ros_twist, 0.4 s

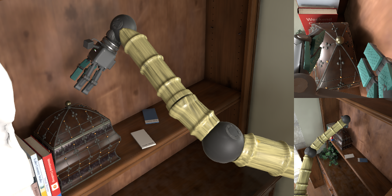R 981 -372 1628, 66 28 -70, 39 -92 0, 70. Camera 680 649 2121, 7 -87 -48, -100 -5 -6

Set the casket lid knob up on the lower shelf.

twist: {linear: {x: 0.011, y: 0.006, z: 0.000}, angular: {x: 0.01, y: 0.01, z: 0.05}}
gripper: {position: 0.070}
